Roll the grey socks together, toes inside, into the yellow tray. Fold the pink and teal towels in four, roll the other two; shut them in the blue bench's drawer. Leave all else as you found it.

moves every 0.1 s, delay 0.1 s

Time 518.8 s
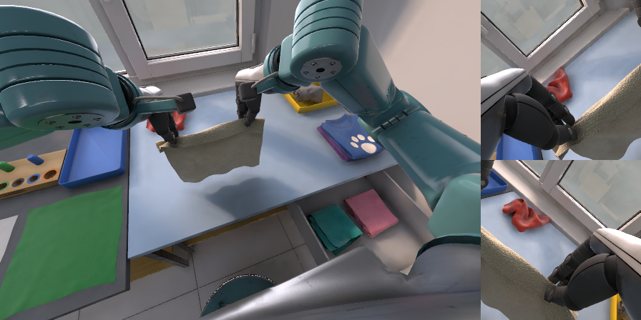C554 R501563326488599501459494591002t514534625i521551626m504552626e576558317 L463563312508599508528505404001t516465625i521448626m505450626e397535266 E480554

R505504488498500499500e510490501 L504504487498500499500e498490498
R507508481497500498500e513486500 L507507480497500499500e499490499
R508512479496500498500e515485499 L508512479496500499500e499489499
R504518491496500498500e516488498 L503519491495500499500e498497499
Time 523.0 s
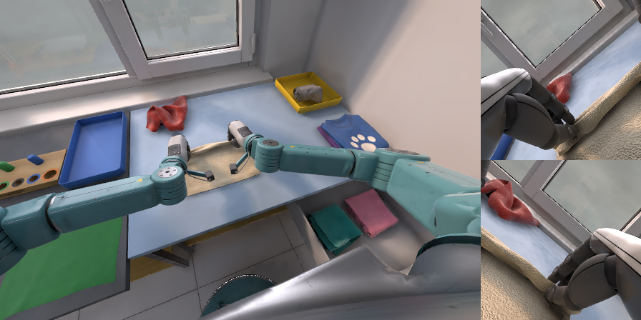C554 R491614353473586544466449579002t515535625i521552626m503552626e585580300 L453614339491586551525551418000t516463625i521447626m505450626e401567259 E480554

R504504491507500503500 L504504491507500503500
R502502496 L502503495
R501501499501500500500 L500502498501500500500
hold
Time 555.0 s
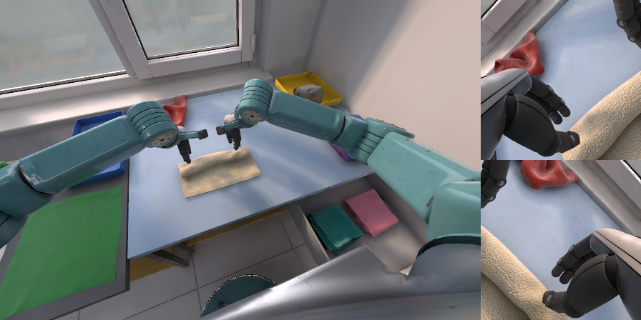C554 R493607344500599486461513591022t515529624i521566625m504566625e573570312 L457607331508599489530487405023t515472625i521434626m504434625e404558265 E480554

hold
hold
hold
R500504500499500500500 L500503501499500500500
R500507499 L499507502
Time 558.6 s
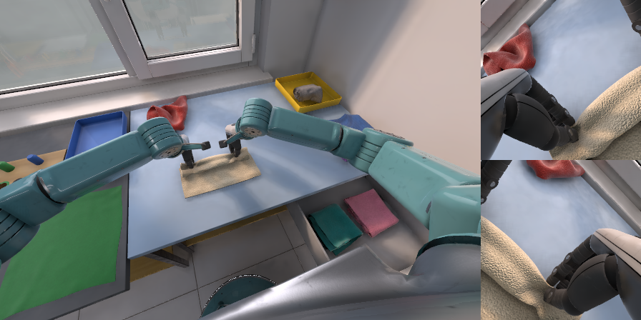C554 R493615343499599488461511591003t515532624i521549625m504550625e574574309 L457616332508599490530488405002t515467626i521451625m504450626e405563264 E480554

R501503499
R501503499 L500503498
R501503498
L500503498
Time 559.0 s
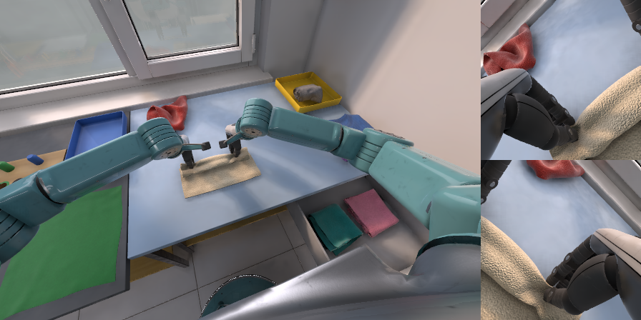C554 R493615343499599488461511591002t515532624i522549625m505550625e575574309 L457616331508599490530488405001t515467626i521451625m504450626e405563264 E480554

hold
R502503499 L501502498
R502503498
L501503498
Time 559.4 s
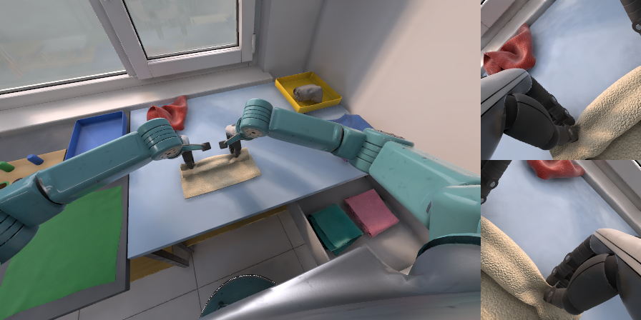C554 R493615342499599488461511591002t515532624i522549625m505551625e575574309 L457616331508599490530488405001t515467626i521451625m504450626e405563264 E480554

L500503498
R501503499
R501503498 L500502498500500500500
hold
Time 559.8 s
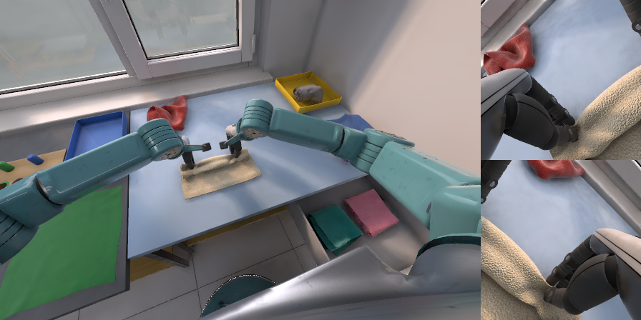C554 R494615342499599488461511591002t515532624i522549625m505551625e575574309 L457616331508599490530489405001t515467626i521451625m504450626e404563264 E480554

L500503499
Le499497500
hold
hold
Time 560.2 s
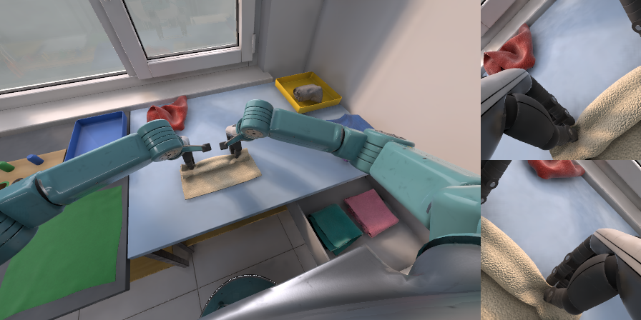C554 R494615342499599488461511591002t515532624i522549625m505551625e575574309 L457616330508599491530489405001t515467626i521451625m504450626e404563264 E480554

R500502504501500500500 L498502503500500500500
R498502508 L497501507501500501500
R496501513502500501500 L495500513503500501500
R494501517503500501500e495496504 L494500517504500501500
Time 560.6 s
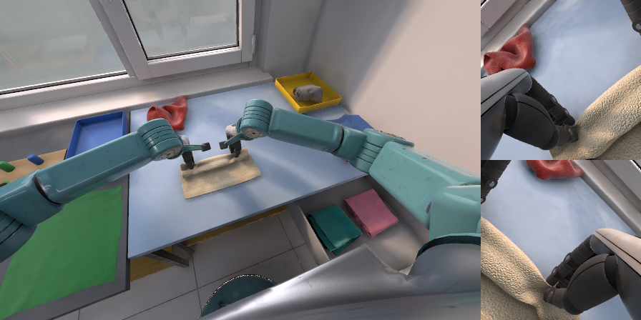C554 R493615343499599489461510591002t515532624i522549625m505551625e575574309 L457616332508599491530489405001t515467626i521451625m504450626e404562264 E480554

R493500519504500501500 L493499518505500502500
R493499519505500502500 L494498516507500502500
R496498513508500504500 L496497509511500503500
R499497506512500505500 L499496500514500505500
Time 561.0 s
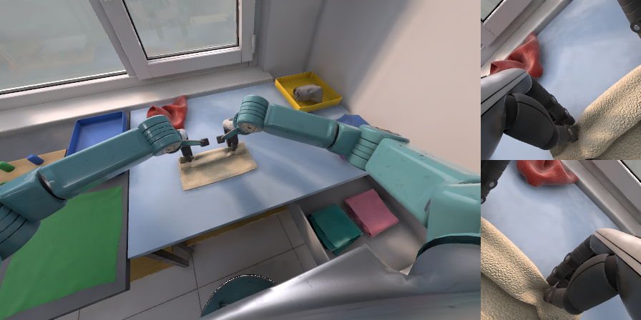C554 R491615350497600493461505592002t515532624i522549625m505551625e572573310 L455615338506600497530495405001t515466626i521451625m504450626e405562265 E480554

R501495499515501506500 L501495495516500505500
R502495496516500507500 L502495494516500505500
R503496493517500507500 L503496492516500505500e495508492
R504496490517500507500m500495498 L504497489517500505500e496508492
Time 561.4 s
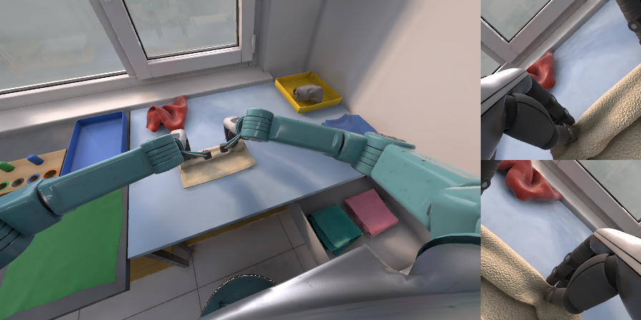C554 R490613352488598513461483591001t515533624i522549625m505551625e577576307 L454613338499598520529519406000t515466625i521450625m504450626e403565261 E480554

R504497487516500507500 L504498487517500505500
R505498487516500507500 L505498487516500505500
R506499485516500507500t501513496 L506499486516500505500
R507500483516500507500e515512480 L506501484516500505500
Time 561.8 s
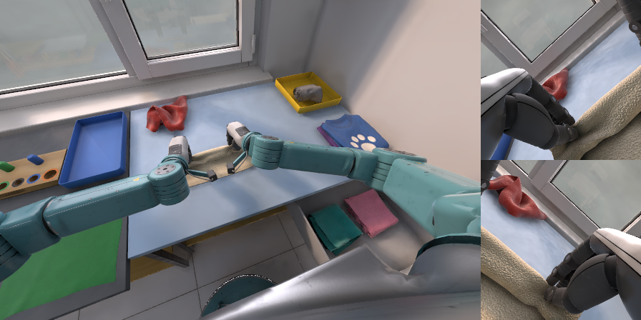C554 R491611348479591536464458584001t515534624i522549625m505550625e584581300 L456611334492590543527543414000t515465625i521450625m504450626e402569258 E480554

R507502481516500507500e513511480 L506503482515500505500
R507504481514500506500 L507504481514500504500
R507506481512500505500 L507506481511500503500e506512494
R506508482509500504500 L506508483508500503500
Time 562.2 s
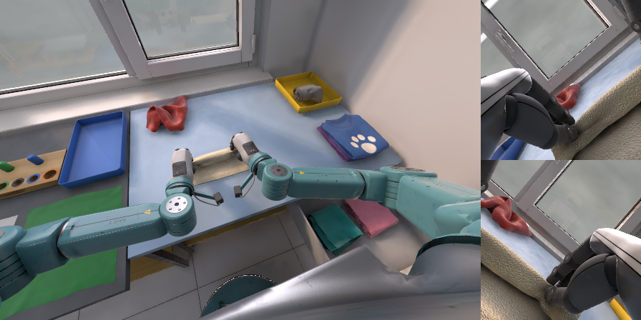C554 R494611341470578555469438572000t515534624i522549625m505550625e590586291 L458611328487578562523563426000t515465625i521450625m504450626e403576254 E480554

R505509487505500502500 L505509487505500502500
R503508492 L503508492
R502506496501500500500 L501505496
hold
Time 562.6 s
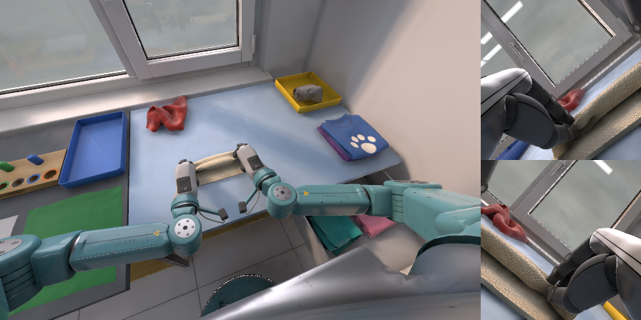C554 R496613336467572561472431566000t515534624i522549625m505550625e592588286 L460614322485572568521569431000t515465625i521450625m504450626e404580252 E480554

L500502500
R500501500
hold
R500501500497500499500t501510497i498492497m500497498 L500502500496500499500t501485495i500509497m500504498
R501500499491501497500t500503499i499502500m499504499 L500501499491500498500t501494497i500499499m500496499
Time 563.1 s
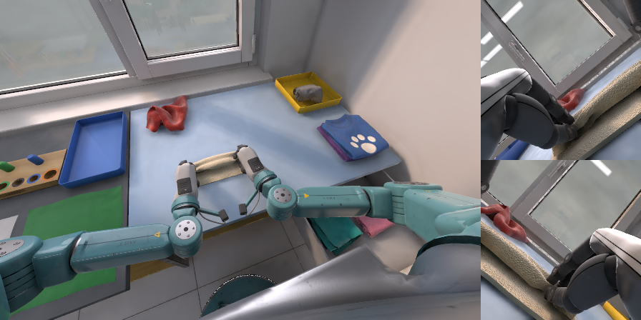C554 R496614335467571562472430565000t515534624i522549625m505550626e592589286 L460614322485572568521570431000t515465625i521450626m504450626e405580252 E480554

R501500499488501495500t500496500i499513500m499512500 L500501498487500497500t500504499i500488500m500489499
R501500498487500494500t500493501i500516500m500514500 L500501497486500496500t500509499i499485500m500490498
R501500498487500494500t500492501i500516499m500512500 L500500498486500496500t500510500i500485499m500487499e496492505
R501499498486500494500i500513498m500509499 L500499498486500496500t500508501i500490499m500492501
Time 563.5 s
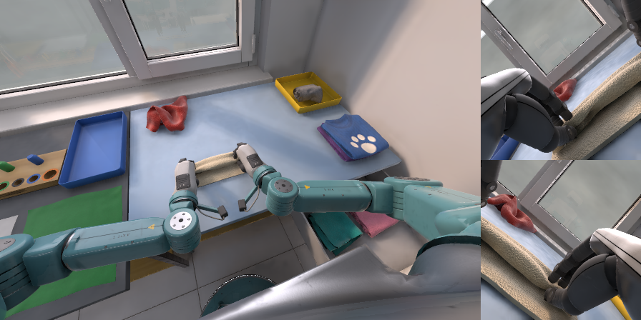C554 R497615334472581551468442575013t515532624i521559626m504561625e592587288 L461615321488582556524557422011t515466624i521440626m504441625e403578252 E480554

R501499498486500494500i500507499e496490514 L501499498486500496500t500506500i500496499m500496501
R501499499487500494500t500496500i500500501m500502500 L501499498486500495500t500505501i500501501
R500499499487500495500t500501500i500502501m500502501 L501499499486500495500i500503500
R500499499487500495500t501508499i500499500m500499500 L500499499487500496500t500497500i500499500
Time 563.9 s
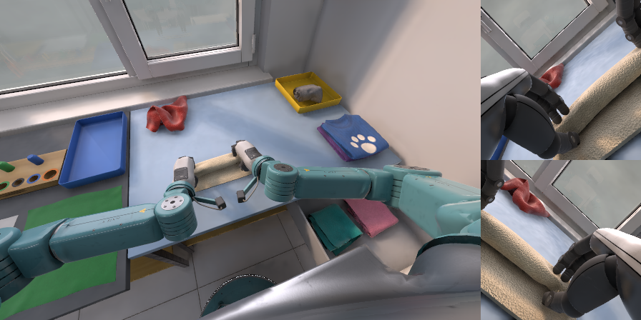C554 R498615333480592534464461585027t515528624i521570625m504570624e590584294 L461615319493592538527539412026t515473624i521431625m504434625e402575254 E480554

R500499498487500494500t501513497i500496498m500497499 L500499499487500496500t500490498i500501499m500502499
R501499498487500494500t501513497i500493499m500496499 L501499499486500496500t501488497i500503499m500503499
R500500499489500496500i500495499 L501499499489500497500e500493506
R500500500494500498500t499489502i500502501m500500501 L500500499i500502500
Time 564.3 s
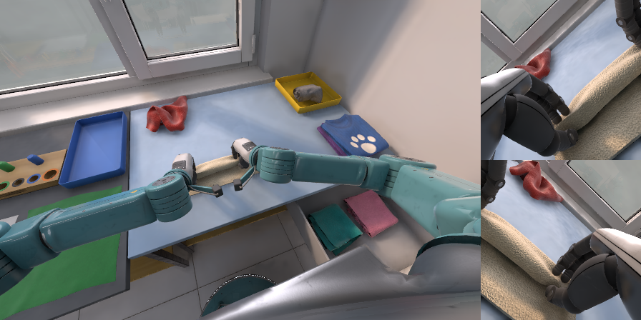C554 R498615331488598516462480590014t516539622i521567624m504568624e587581298 L462615318499598519529519406018t516466623i521433625m504435625e402573256 E480554

Rt499491503i500503501m500502501 Lt500500501
Rt500497501i500500501m500500501 Lt499502501i500499500
Rt500494501m500499501 Lt499503501i500499500
Rm500498500 Lt499503501m500500501
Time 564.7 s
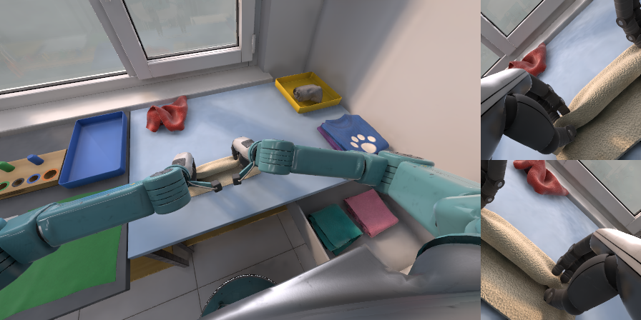C554 R498614331489599511461486591020t515532624i521568625m504568625e586581299 L462615317500599515529514405013t516463622i521434625m504436624e401571256 E480554

Rm500498500 Lt500503501i500499501
R500499501499500500500 L500499501498500499500t500503501i500498501
R500495502496500498500 L499495502495500498500
R499491505493500497500 L498490505493500498500
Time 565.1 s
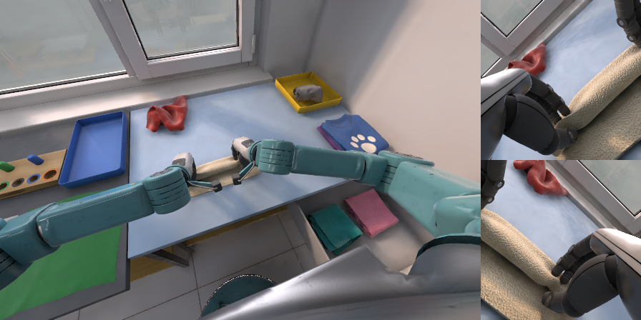C554 R498614331489599511461486591023t515528624i521566625m504566625e586581299 L462614317501599514529513405018t515467624i521433625m504436625e401571257 E480554

R496487510490500495500 L496486510490500497500
R494485515488500495500e482485520 L495485515488500496500
R493487518488500495500m500501500 L494487519488500496500
R493490518490500496500 L494490519490500497500t500504501i500502500m500498500
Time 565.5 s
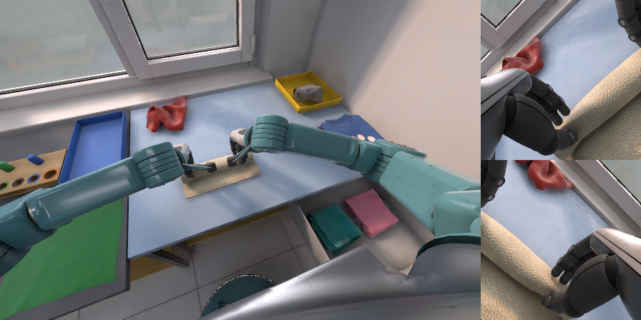C554 R497609334495600497461501592023t515527624i521566625m504565625e580576305 L460609321505600500530499404019t515468624i521432625m504436625e402567260 E480554

R494493515493500497500 L495493515493500498500t500505501m500497500
R496495511496500498500 L496496510495500499500m500498500
L498498505498500499500t500502500
hold
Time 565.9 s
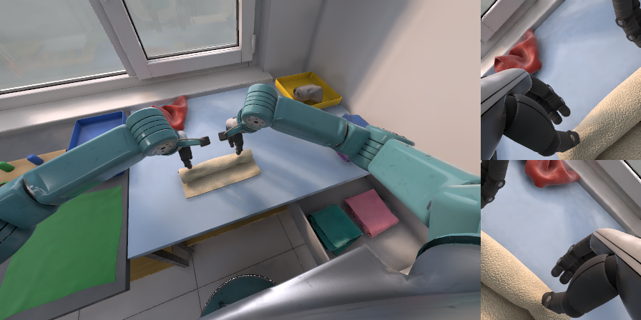C554 R495606340500599486461513591024t515527624i521566625m504566625e574573310 L458606326508599488529486405023t515472625i521434625m504434625e404563263 E480554

L500500500
hold
hold
R500502501499500500500 L500502500499500500500
R500505501498500500500 L500505500
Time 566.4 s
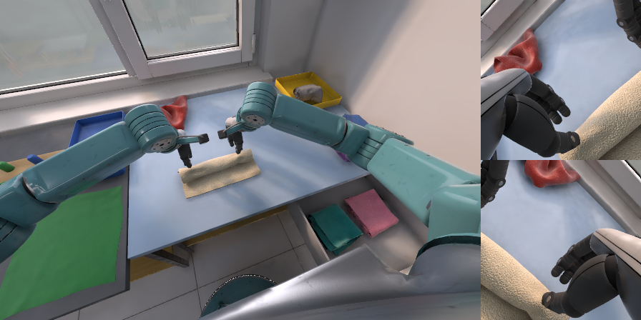C554 R495606340500599486461513591024t515527624i521566625m504566625e574573310 L458606327509599488529486405024t515473625i521434625m504434625e404563263 E480554

R499508501497500499500 L500509499497500499500e501500501
R499511501497500498500 L500511499496500499500
R500512501 L500512499
R501512499499500500500 L501512498
